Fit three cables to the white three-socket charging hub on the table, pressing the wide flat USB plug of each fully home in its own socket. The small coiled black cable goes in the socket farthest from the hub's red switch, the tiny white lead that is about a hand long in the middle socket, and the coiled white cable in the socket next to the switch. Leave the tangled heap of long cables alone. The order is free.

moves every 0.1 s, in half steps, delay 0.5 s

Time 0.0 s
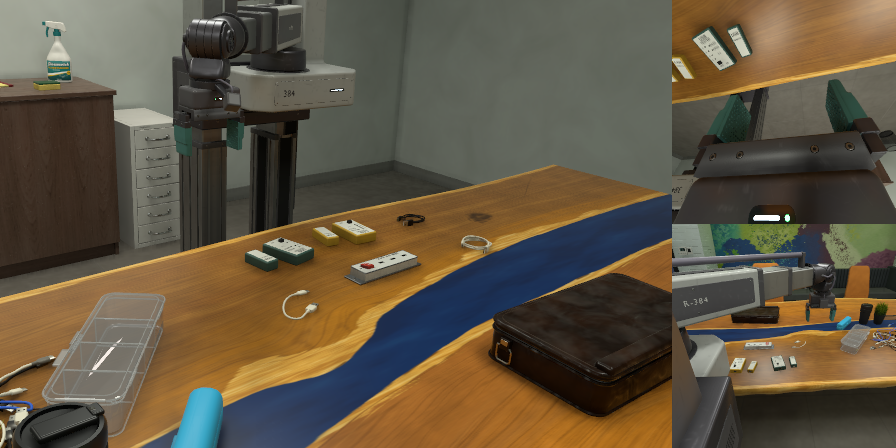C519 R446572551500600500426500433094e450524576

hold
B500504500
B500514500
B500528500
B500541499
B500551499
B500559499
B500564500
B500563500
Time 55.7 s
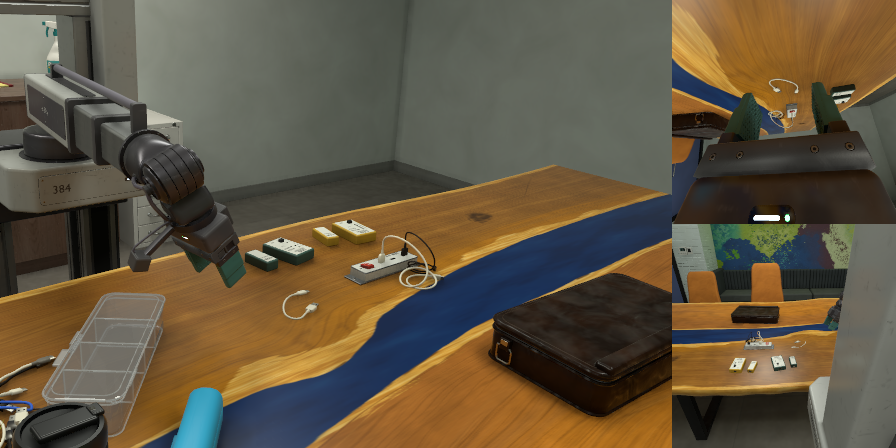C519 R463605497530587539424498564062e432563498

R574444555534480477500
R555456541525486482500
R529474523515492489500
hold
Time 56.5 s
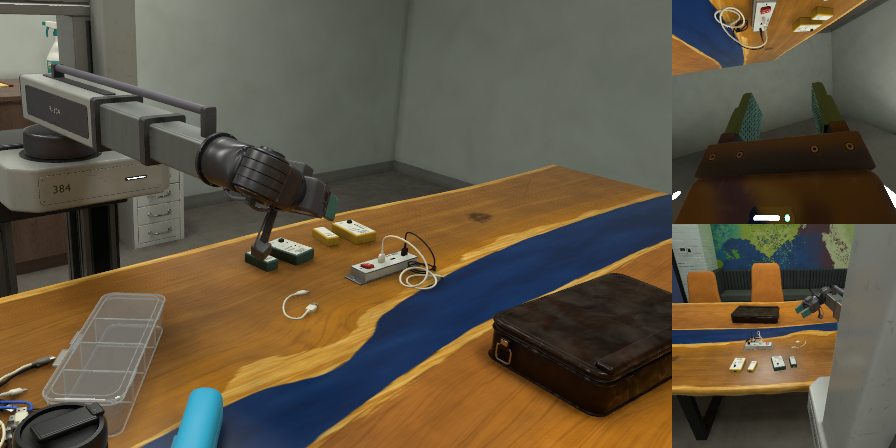C519 R496585522538546581409500542062e459563500

R500520500e501520498
R502534501e503534499
R502544501e502542501
R500556500e502546501
R501562498e501548503
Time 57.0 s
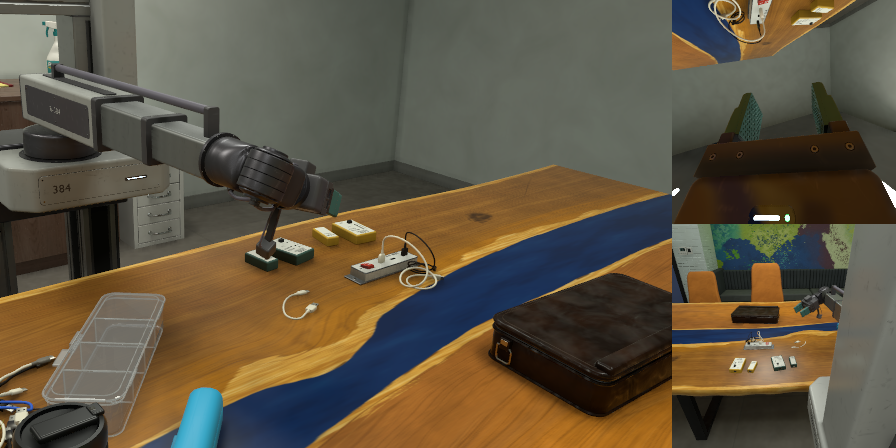C519 R496584522537544582409500542062e460563500

R500558500e502548501
R500556500e502548501
R500556500e500546500
R500554500e500546500
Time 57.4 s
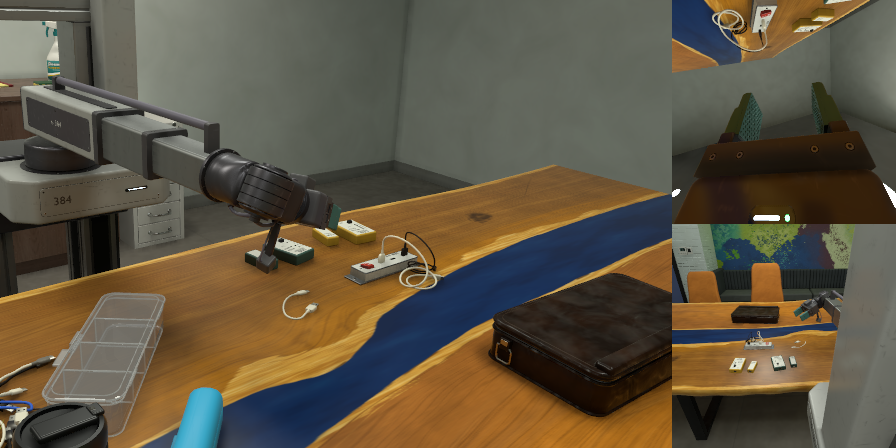C519 R497591522538544582409500542062e460569500

R500554500e500548500
R500552500e500546500
R500552500e500546500
R500552500e500546500
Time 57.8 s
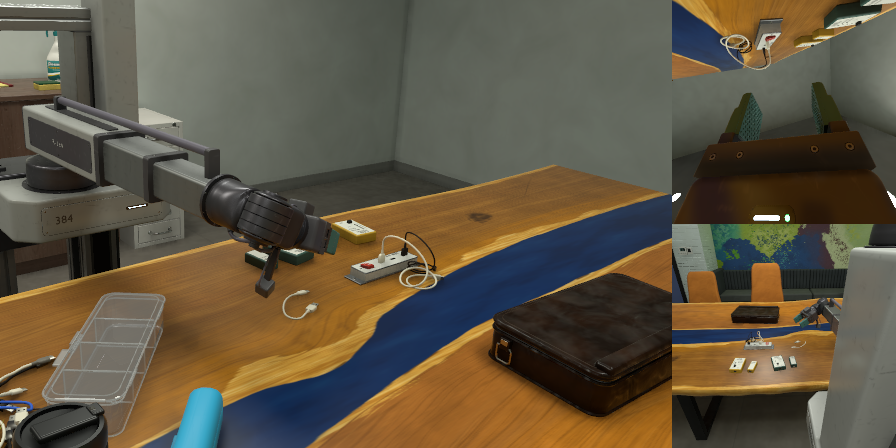C519 R496602522537545581409500542062e461579500

R500552500e500546500
R500544500e499548497
R500530500e499534497
hold
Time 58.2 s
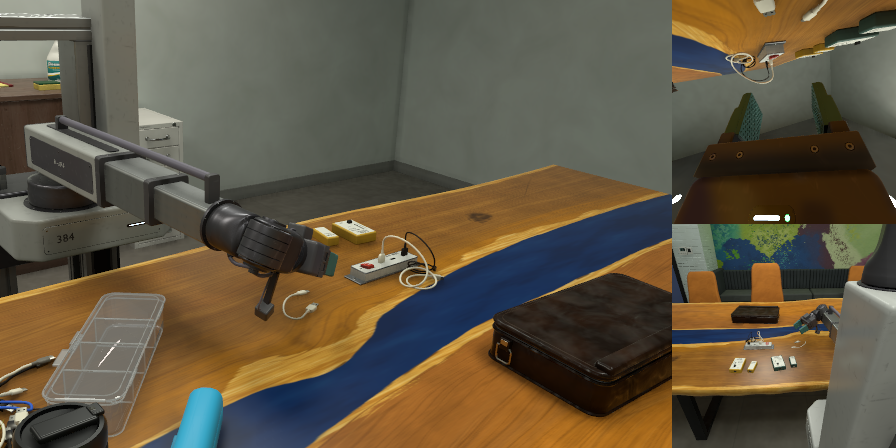C519 R497612522537545581409500542062e461589500

hold
hold
hold
hold
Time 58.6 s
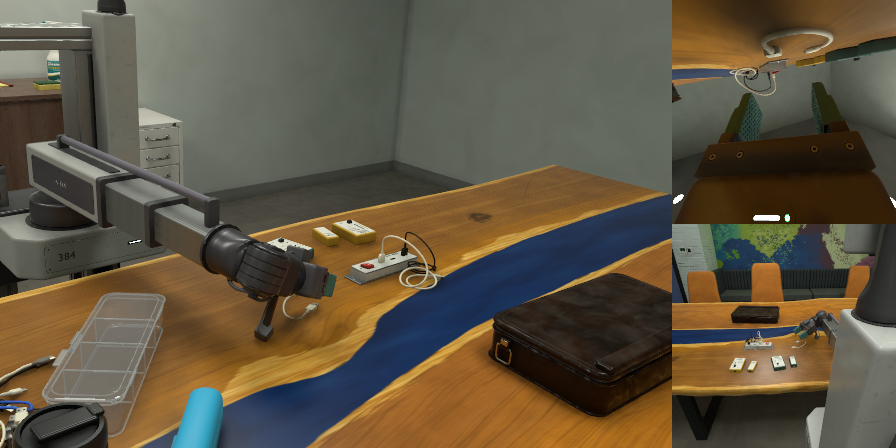C519 R497621522537544582409500542062e461599500

R499502497499498502460
R501502494
hold
hold
hold
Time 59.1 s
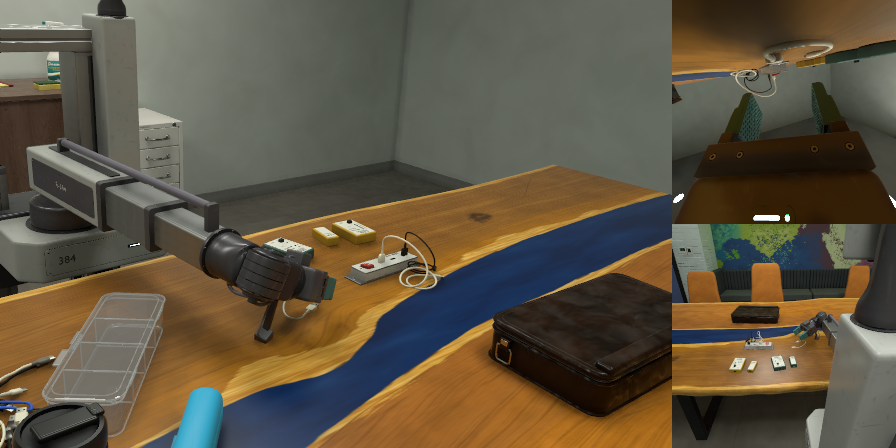C519 R497622522538544582409500542062e460601500

hold
hold
hold
hold
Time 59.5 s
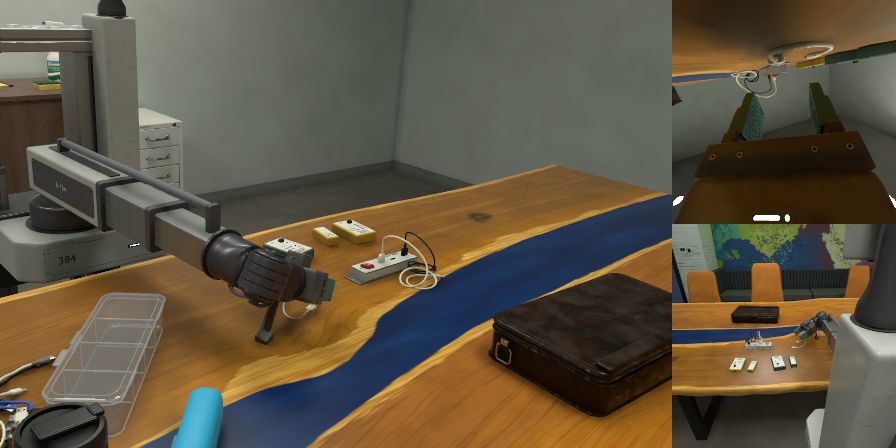C519 R497622521536544582409500541052e461601499

hold
hold
R500504500
R500518500e500518500
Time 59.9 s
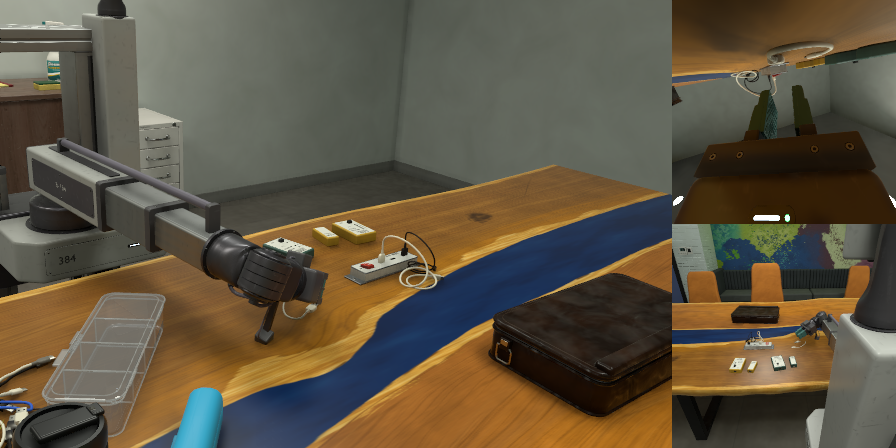C519 R497622522536544582409500541022e461601499

R500532500e500534500
R500540500e500540500
R500532500e500532500
hold
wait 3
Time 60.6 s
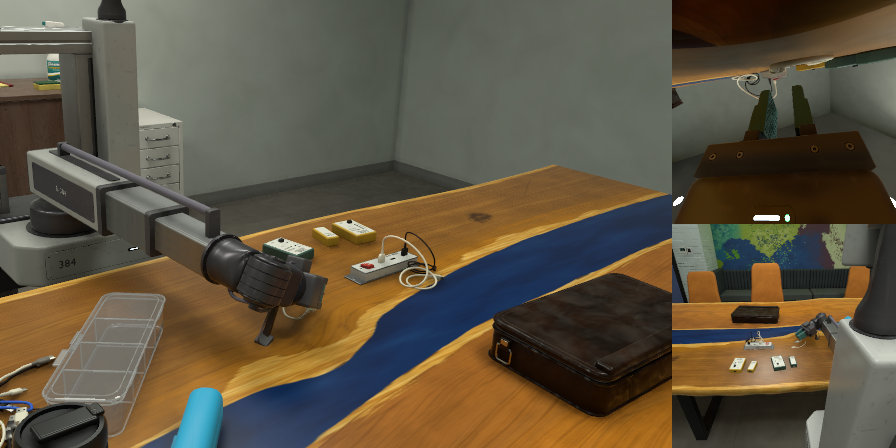C519 R497626522536544582409500541022e461604499

R500500500500500500478
hold
hold
hold
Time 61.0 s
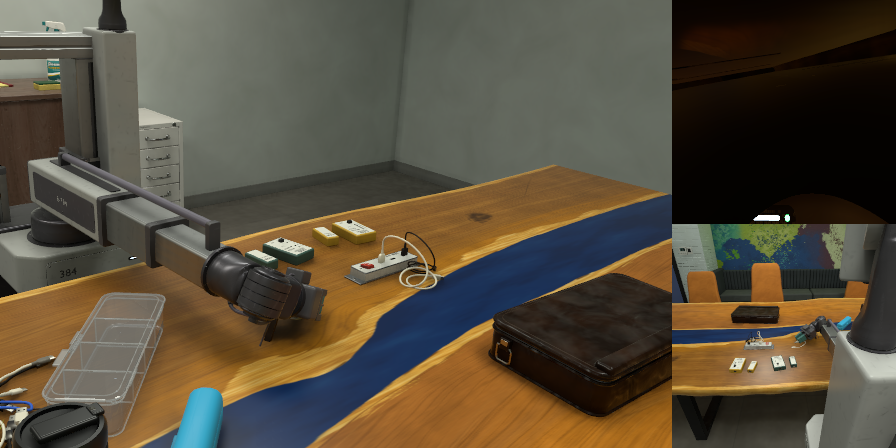C519 R497630522536544582409500541022e461608499

hold
hold
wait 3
R500494500
R500484500e501484498
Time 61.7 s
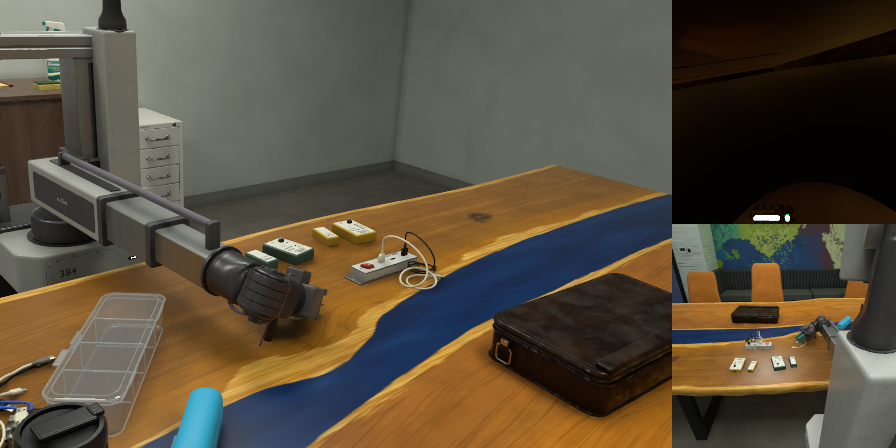C519 R497630522536544582409500541015e461608499

R500472500e501472498
R500462500e501462498
R500452500e501456498
R500442500e499454497
R500440500e500452496
R500442500e501452498
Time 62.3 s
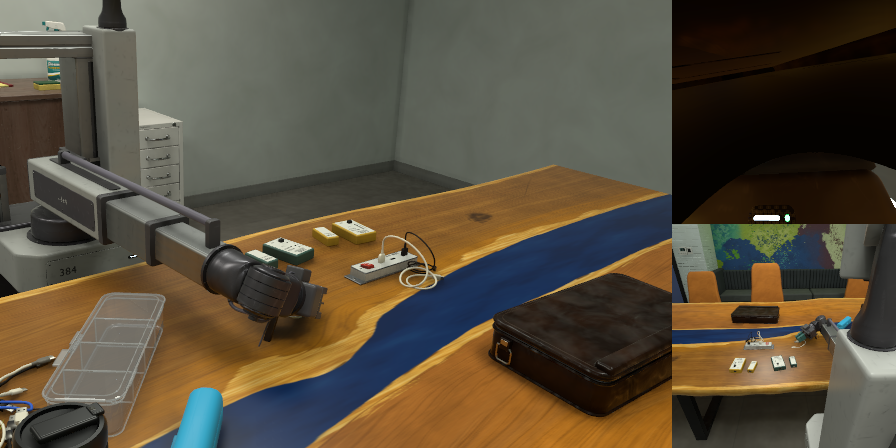C519 R497628522536544582409500541014e461607499

R500442500e501452498
R500444500e501454498
R500446500e501454498
R500448500e500454500
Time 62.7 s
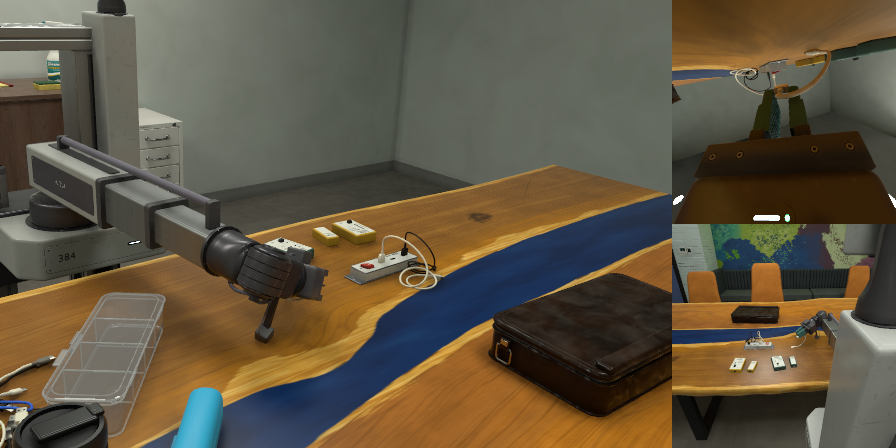C519 R497619522537544582409500541014e461598499

R500448500e500452500
R500444500e501452498
R500446500e501452498
R500446500e501454498
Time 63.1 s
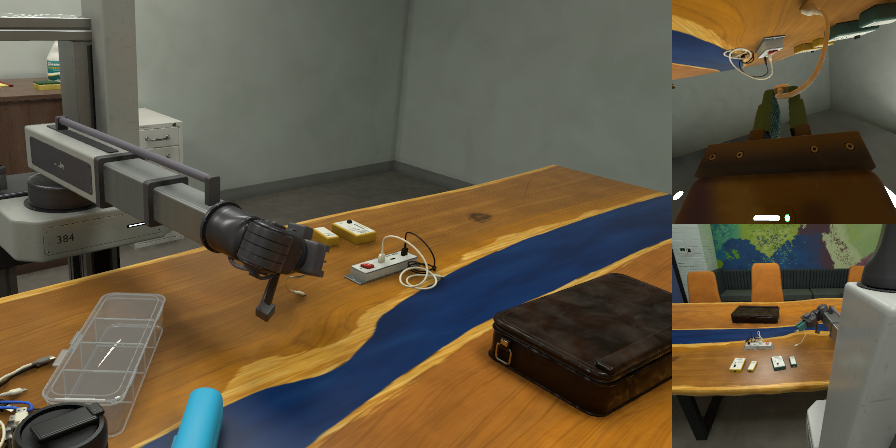C519 R497609522537542583409500541014e461588499

R500444500e501452498
R500446500e501454498
R500446500e501454498
R500446500e500452500
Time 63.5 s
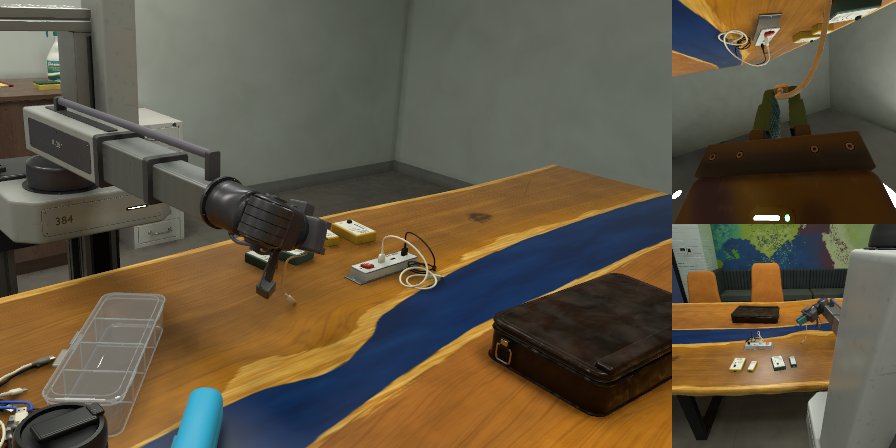C519 R497599522537542583409500541014e461578499

R500446500e500452500
R500452500e502452501
R500462500e501456503
R500476500e502470501
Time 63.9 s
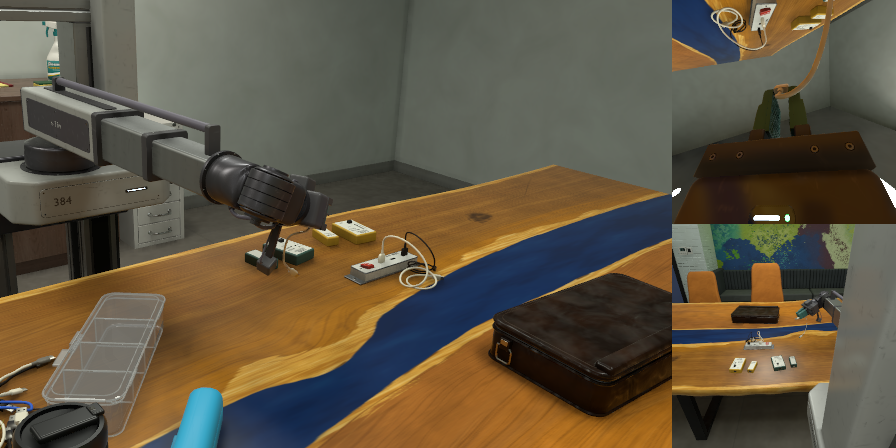C519 R497589521537542583409500541014e461568499

R500490500
hold
hold
hold
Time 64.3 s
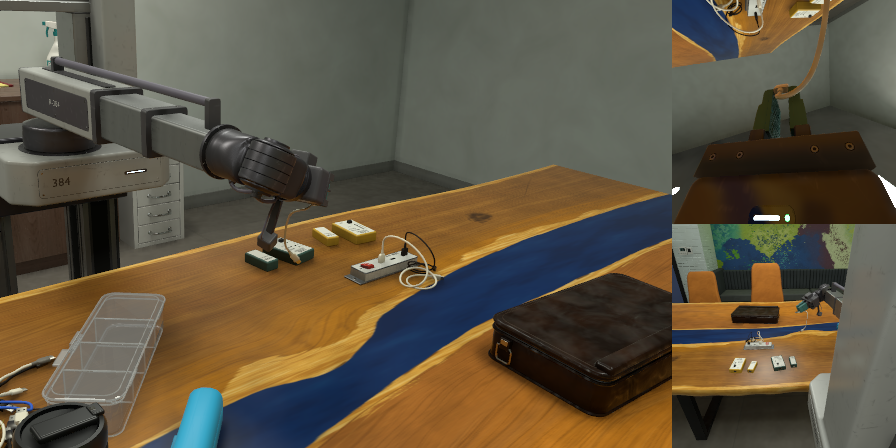C519 R497579521537543583409500541014e461558499

hold
hold
R514520519486496503500
R529544540470492505500
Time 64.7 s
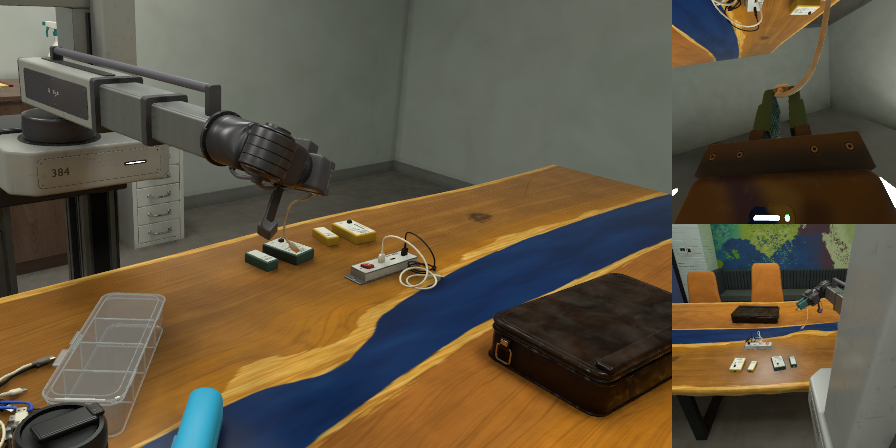C519 R497576521537544582409500541014e461554499

R544564560454486506500
R549572569443480506500
R551570569439476505500
R550562567439472500500
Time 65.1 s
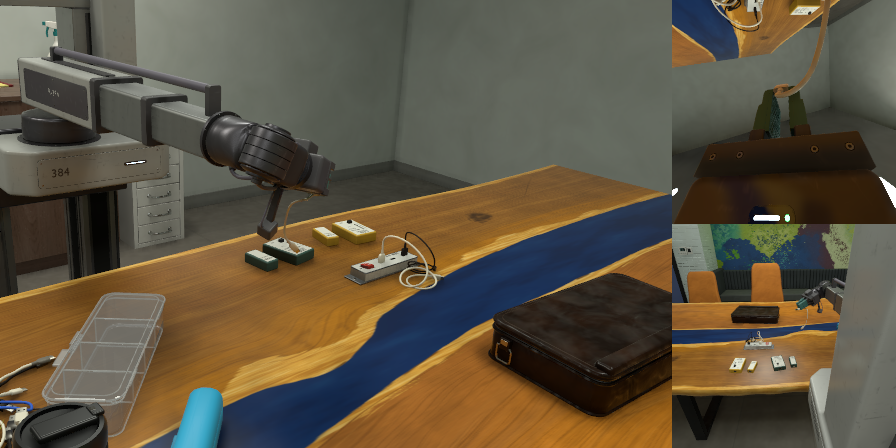C519 R497576521537544582409500541014e461554499

R549552564440470498500
R548544562442468497500
R546536561443464495500
R545528558446462494500
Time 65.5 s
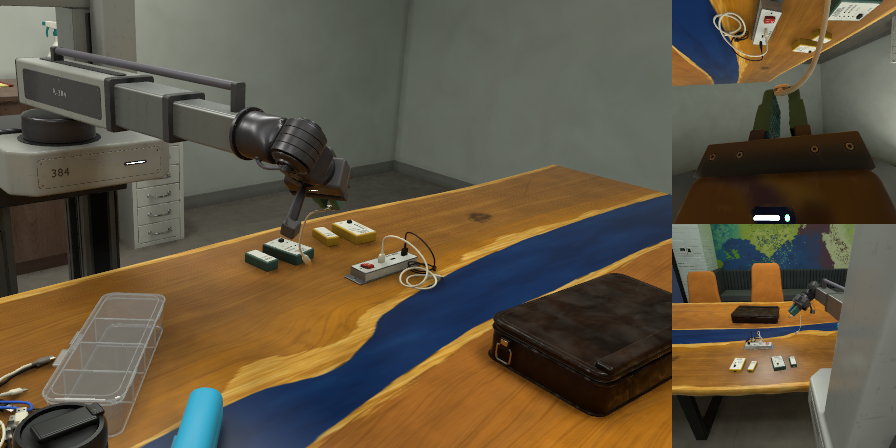C519 R504587532527567569405507531014e471554514

R546518556447462493500
R546510554449462492500
R546502554449460492500
R546496554449460492500
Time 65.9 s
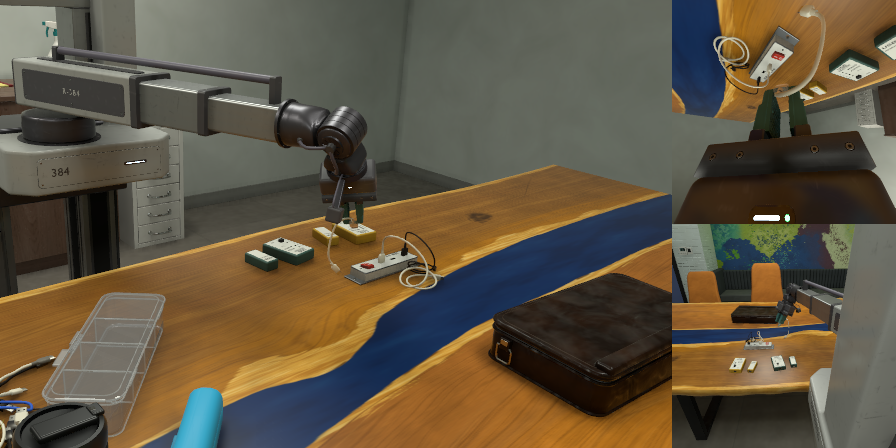C519 R514598546516590540401515506014e484554537

R546490554450460490500
R546484554452460490500
R538482544460466492500
R527484533470474494500
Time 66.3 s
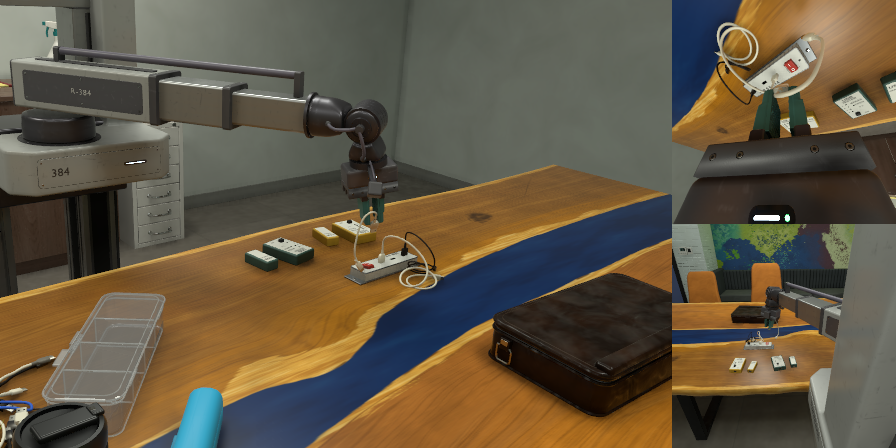C519 R524602557514599508405516473014e493554561

R515490517484486496500
hold
hold
hold
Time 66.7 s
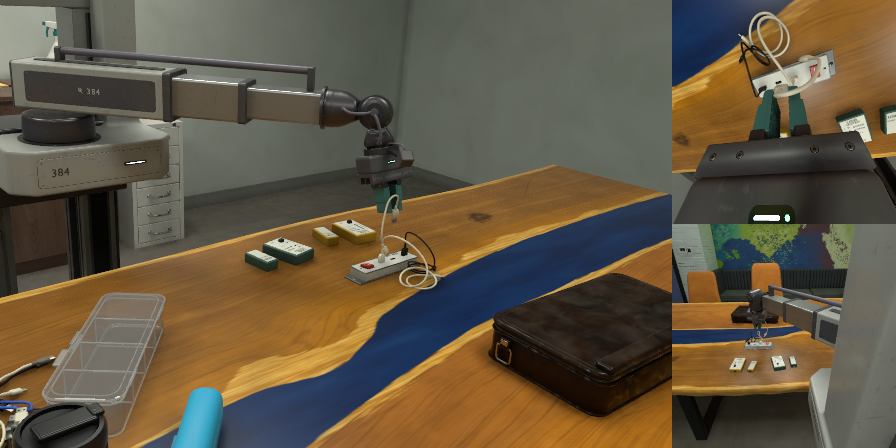C519 R533601568522595478418506443014e498554582

hold
hold
hold
R500504500
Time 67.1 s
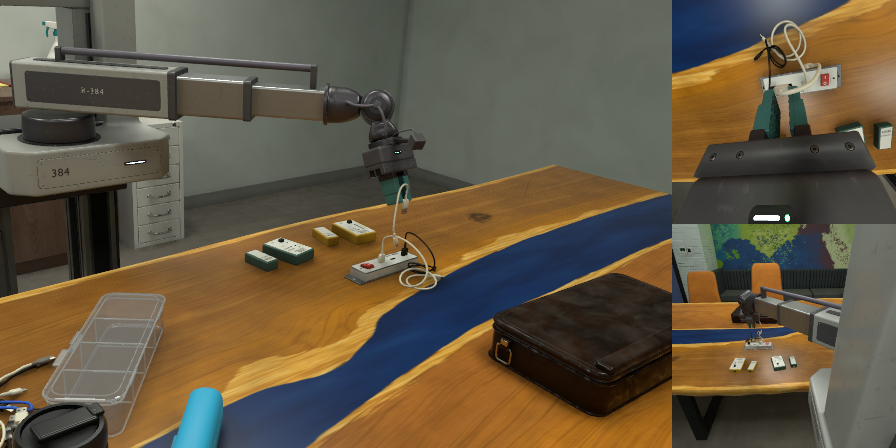C519 R537598573529590468426500433014e498554590

R500514500e502514501
R500532500e502530501
R500548500e503544499
R500560500e504548495
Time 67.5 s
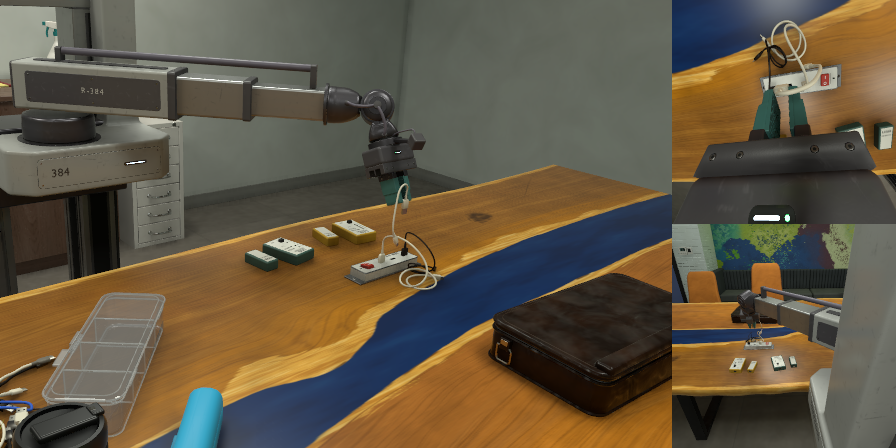C519 R537599573529591468426500433014e498554590

R500560500e506548496
R500560500e503546497
R500558500e503546499
R500556500e503546499
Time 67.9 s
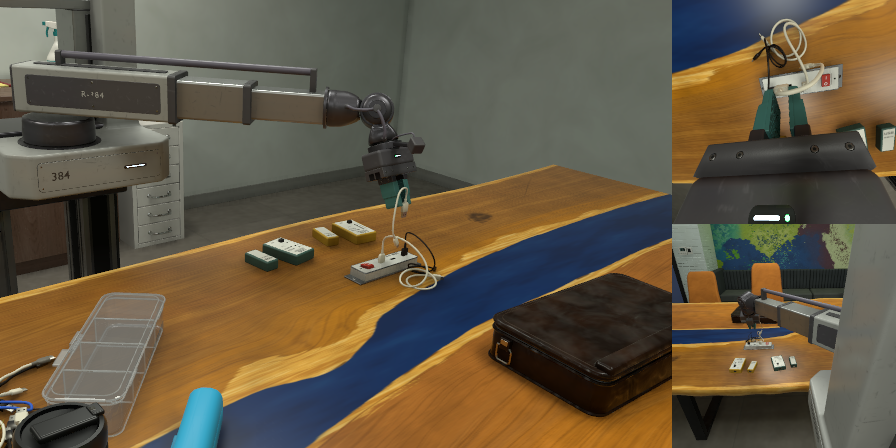C519 R537601573528591469426500433014e498557590

R500552500e499546502
R500540500e498542504
R500524500e499524502
R500506500
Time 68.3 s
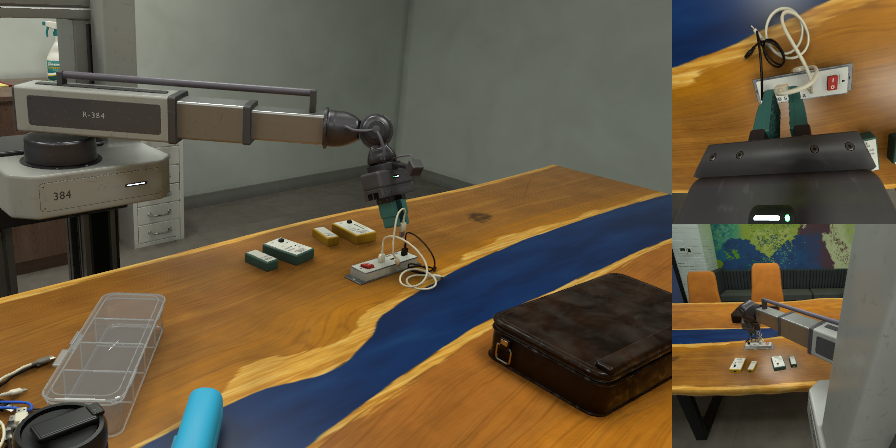C519 R537612573528591470426500433014e499567590

hold
hold
hold
R489500511
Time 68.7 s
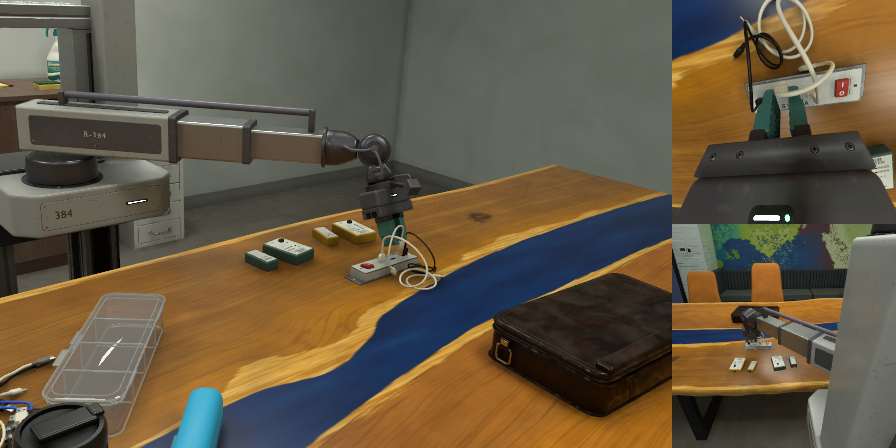C519 R537621573528591469426500433014e498577590

R480500522501500503500
R483500519
hold
hold
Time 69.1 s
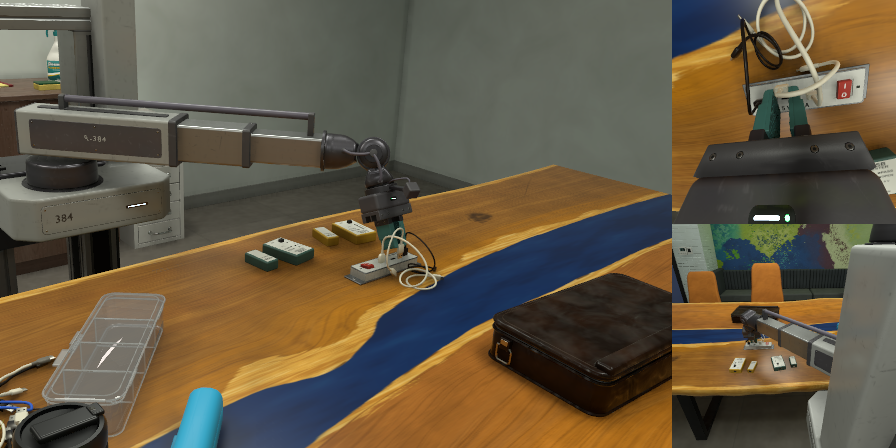C519 R537622573529591468426500433014e498578590

hold
hold
hold
R500504500
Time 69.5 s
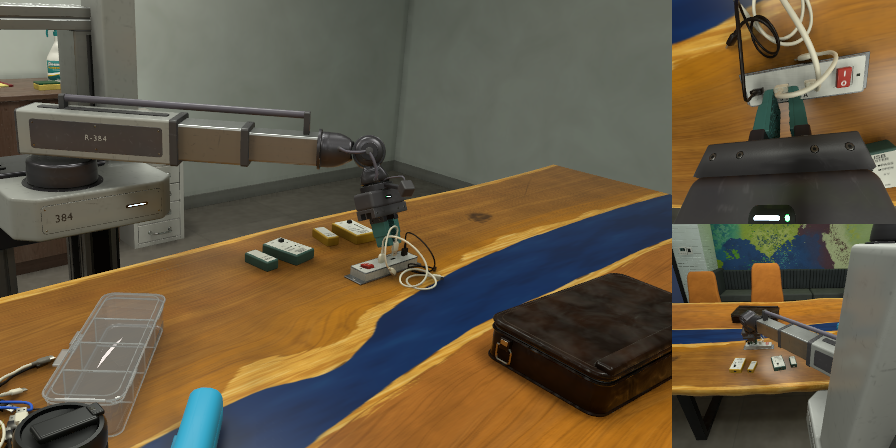C519 R534622576528591469426500433014e496578592

R500512500e498512499
R500520500e498520499
R500518500e498518499
hold
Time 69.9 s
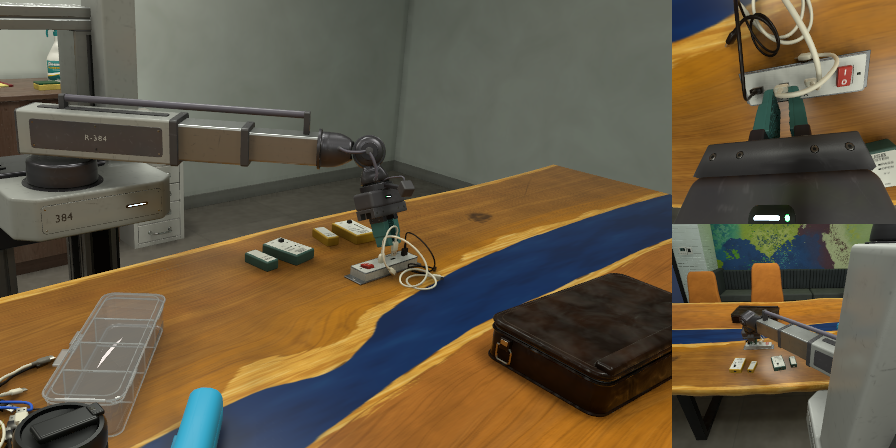C519 R534622576527591469426499433014e496578592

R500502500
hold
hold
R500502500
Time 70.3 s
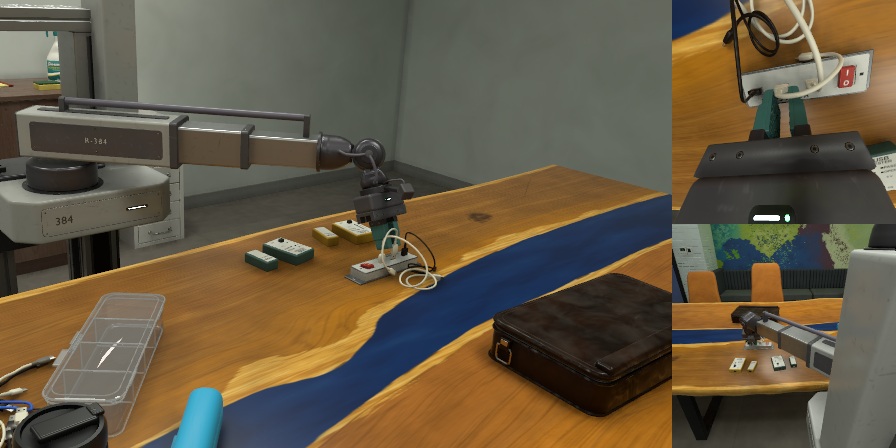C519 R534624576527591469426499433014e496580592

R500510500e500510500
R500518500e498516499
R500518500e500516500
hold
hold
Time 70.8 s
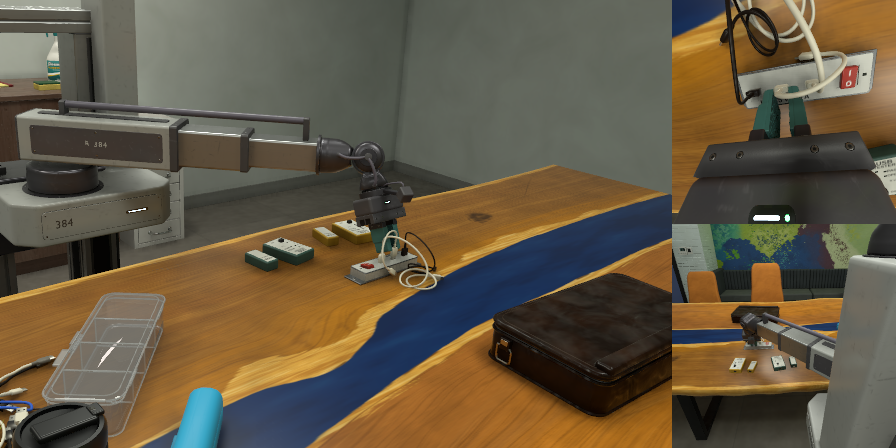C519 R534625576528591469426500433014e496581592

hold
hold
R500502500502500501500
R499500502499500497510
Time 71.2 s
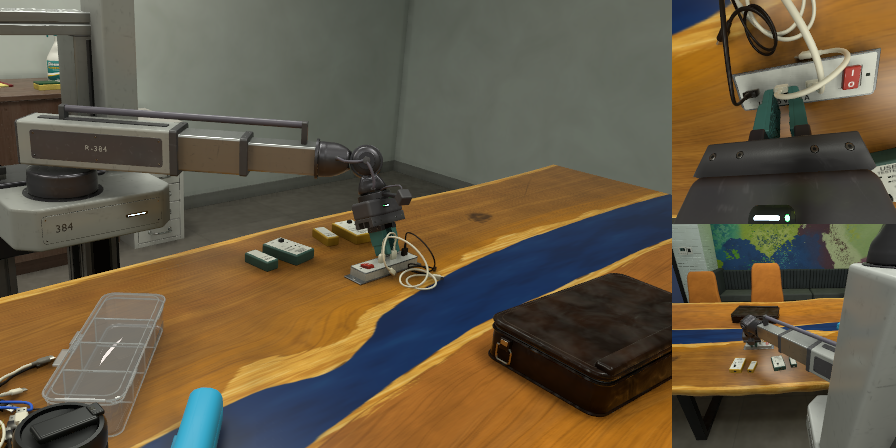C519 R534627576529590468426500433014e495583593

R499500502499500497509
R500498500500500500500
hold
hold
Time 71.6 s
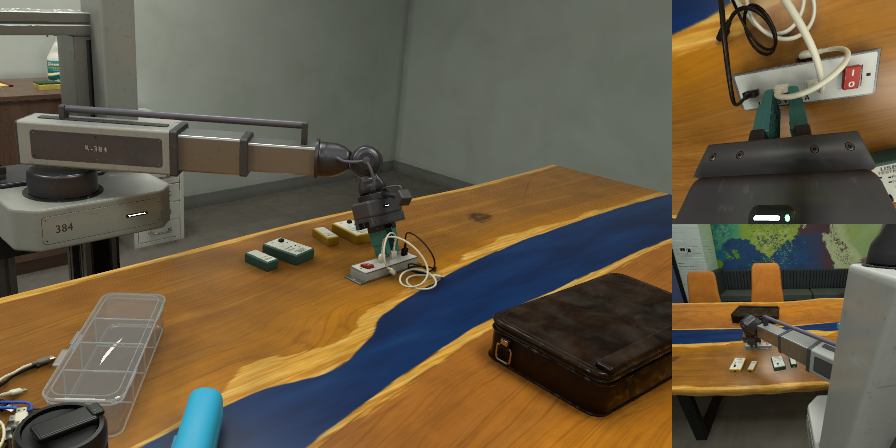C519 R534627576529590468426500433014e495584593

hold
R497498503
R484494517495500496500
R471490533489500491540
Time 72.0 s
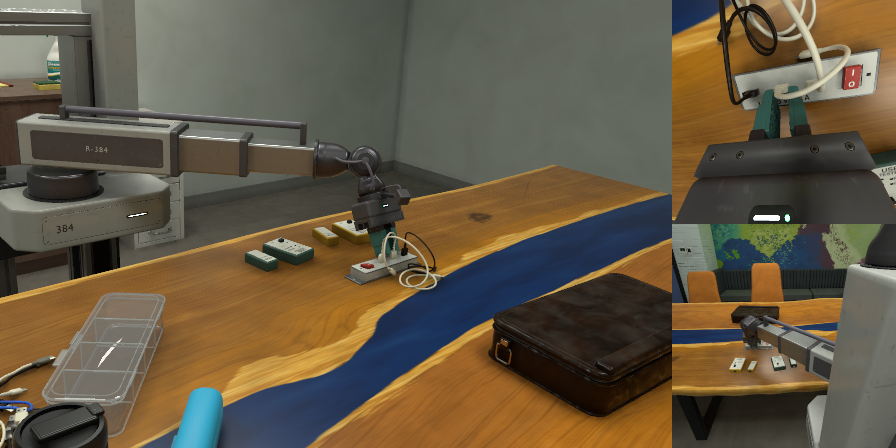C519 R534627576530589467426500433016e494584593

R467492536491500492540
R472496530497500497540
R485498515500500500540
R495500507500500500540
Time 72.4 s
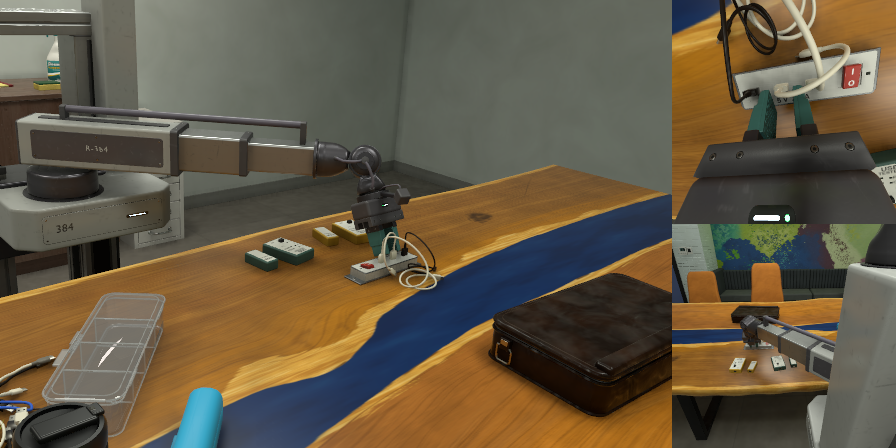C519 R534627576530589467426500433023e494583593

R502502501500500500540
R500500500500500500540
R500498500500500500533
R500500500
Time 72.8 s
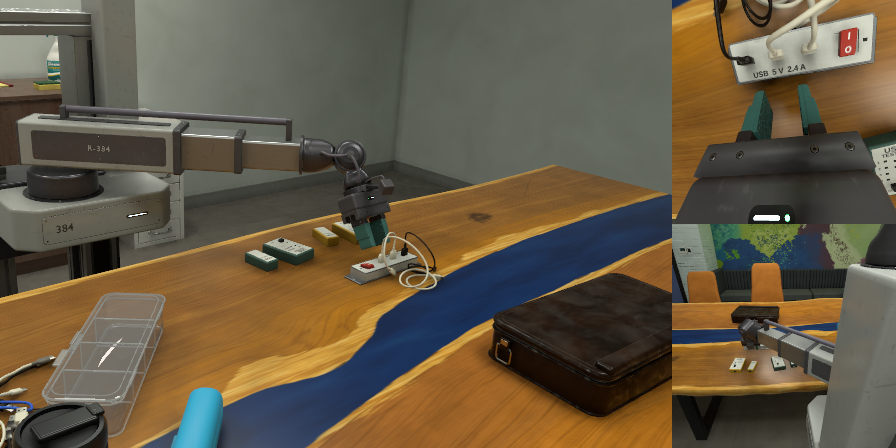C519 R527626583534586462426500433038e487584600

hold
hold
hold
R500500500
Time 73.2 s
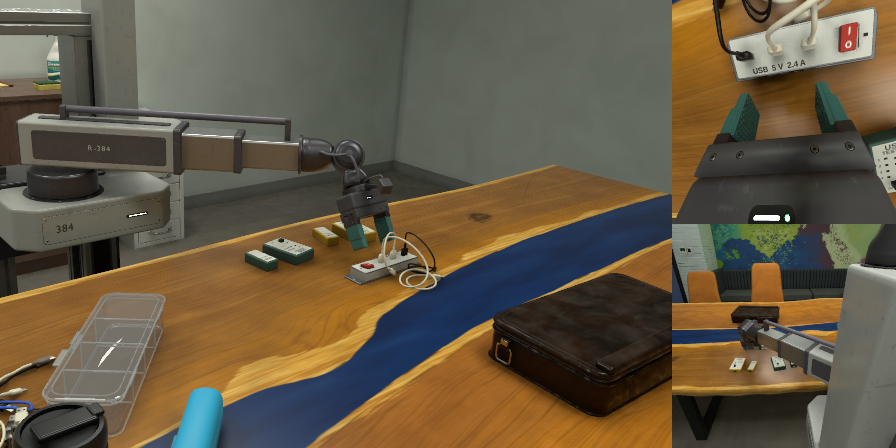C519 R527625583534586462426500433074e486584601

R500492500e500492500
R500480500e500480500
R500464500e498466499
R500450500e497456501
R500438500e494452504
R500440500e494452504
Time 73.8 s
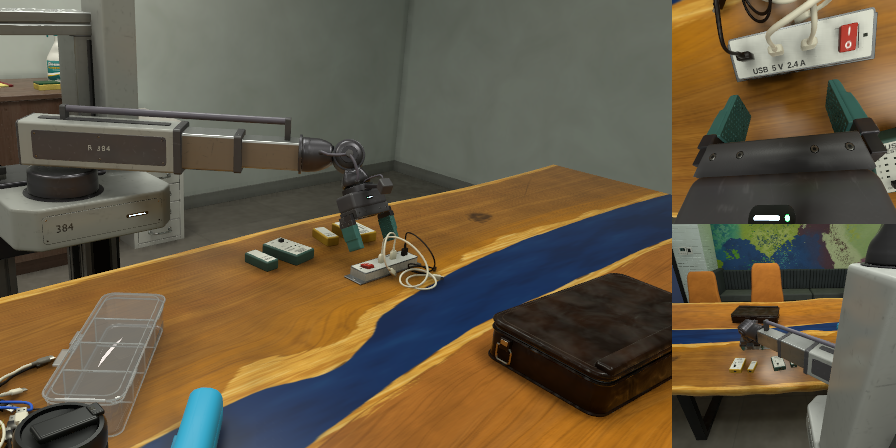C519 R527625583534586462426500433094e486583601

R500442500e497454501
R500442500e498454499
R500444500e498452499
R500444500e498452499
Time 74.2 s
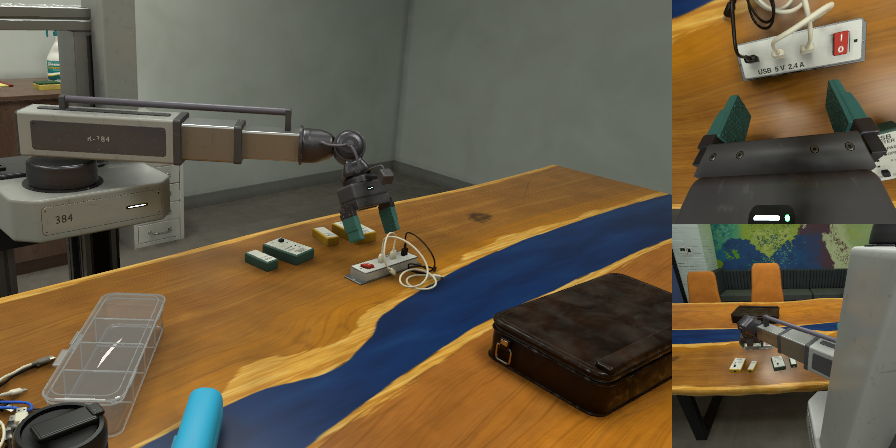C519 R527619583534586462426500433094e486577601

R500444500e498454499
R500448500e500452500
R500456500e503454497
R500474500e502470496
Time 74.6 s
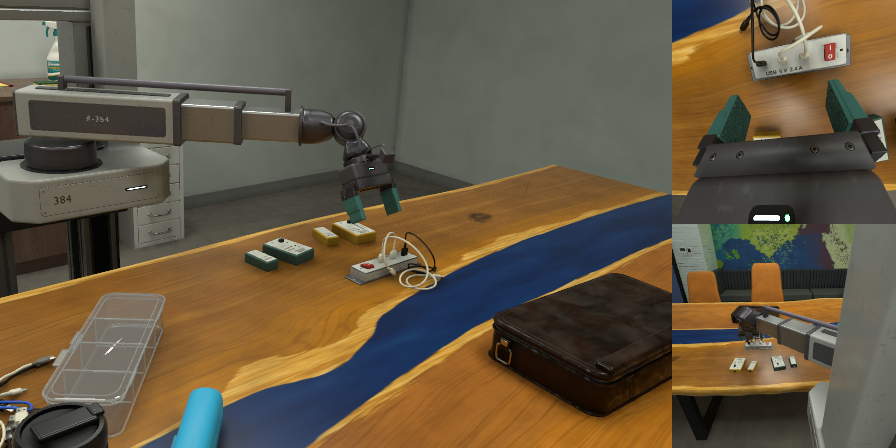C519 R527609583535585461426500433094e485567602

hold
R500502500
hold
hold
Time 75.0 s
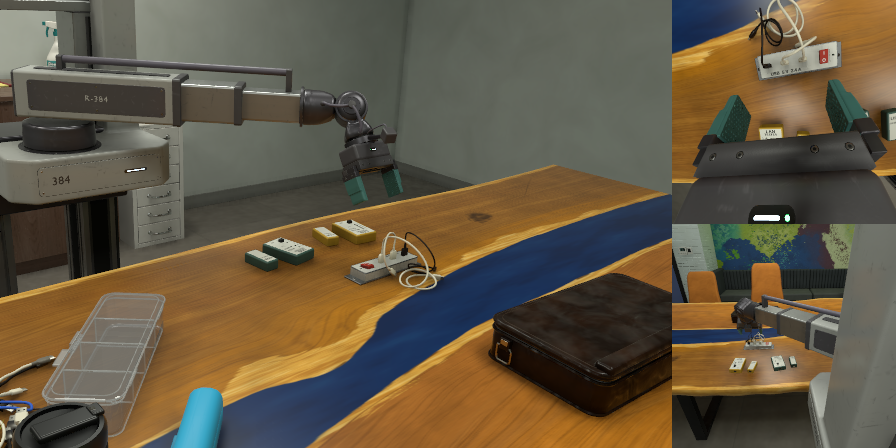C519 R527599583535586461426500433094e486557602

hold
hold
hold
hold
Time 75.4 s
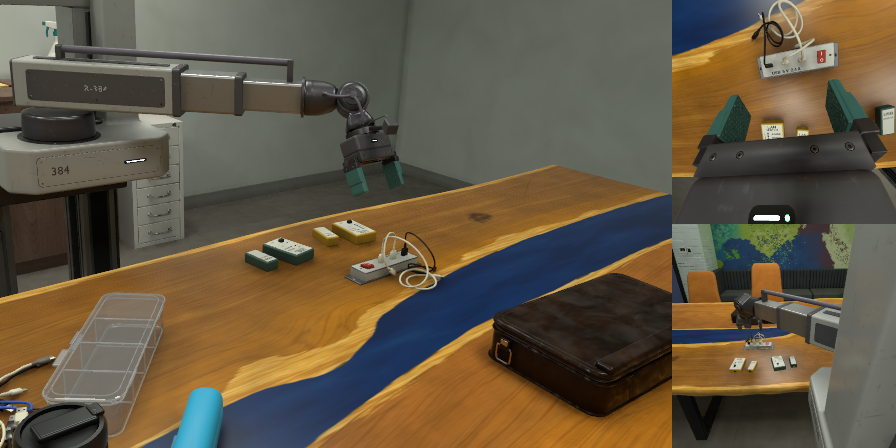C519 R527596583534586462426500433094e486554601

hold
hold
hold
hold
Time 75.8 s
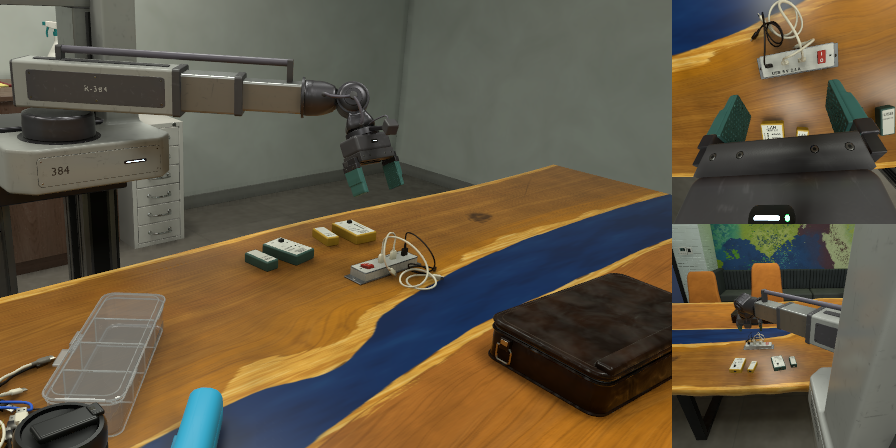C519 R527596583534586462426500433094e486554601

hold
hold
hold
hold
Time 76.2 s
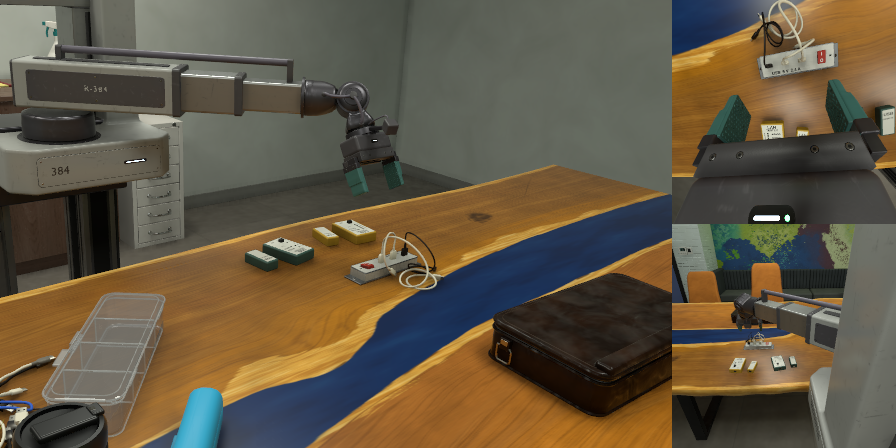C519 R527596583534586462426500433094e486554601

done
